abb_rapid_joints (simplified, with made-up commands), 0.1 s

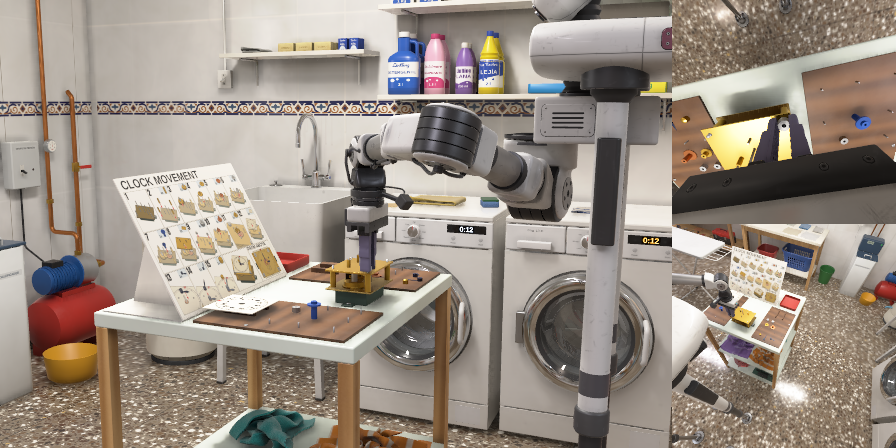R joints -80 108 84 137 73 81 -56, 560 49 83, 0 0 -100, 1 100 0, 15. Torso joints 622. Base. Camera 53 1456 403, 37 -91 -16, -93 -38 0
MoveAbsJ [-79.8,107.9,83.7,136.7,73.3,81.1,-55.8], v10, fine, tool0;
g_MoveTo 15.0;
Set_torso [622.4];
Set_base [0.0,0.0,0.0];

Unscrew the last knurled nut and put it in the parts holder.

MoveAbsJ [-79.7,108.5,84.1,136.7,73.1,80.5,-86.2], v30, fine, tool0;
g_MoveTo 0.2;
Set_torso [623.8];
Set_base [0.0,-0.2,0.0];
